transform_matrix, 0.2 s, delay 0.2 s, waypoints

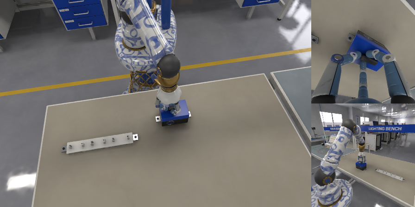R 491 197 949, 1 4 -100, -24 97 4, 17, tips 0 -14 145, 15 8 146, -16 9 147. Base. Camera 898 199 1663, -51 -7 -86, -8 100 -4
matrix: -0.971 -0.239 0.013 0.491 -0.238 0.970 0.040 0.197 -0.023 0.036 -0.999 0.949; gripper: 0.017; thumb: 0.000 -0.014 0.145; index: 0.015 0.008 0.146; middle: -0.016 0.009 0.147
base: 0.000 0.000 0.000

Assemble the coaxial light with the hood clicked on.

matrix: -0.971 -0.239 0.013 0.491 -0.238 0.970 0.040 0.197 -0.023 0.036 -0.999 0.987; gripper: 0.044; thumb: 0.000 -0.030 0.147; index: 0.027 0.015 0.146; middle: -0.027 0.015 0.146
